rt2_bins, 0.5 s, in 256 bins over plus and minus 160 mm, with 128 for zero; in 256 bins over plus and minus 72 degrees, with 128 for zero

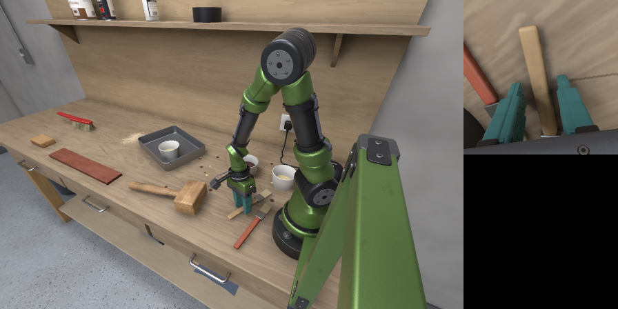R 198 -10 17, -16 8 -98, 90 -41 -18, 37. Camera 20 422 564, 38 -73 -57, -89 -46 0

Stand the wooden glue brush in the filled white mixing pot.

0 128 128 128 128 128 128 255
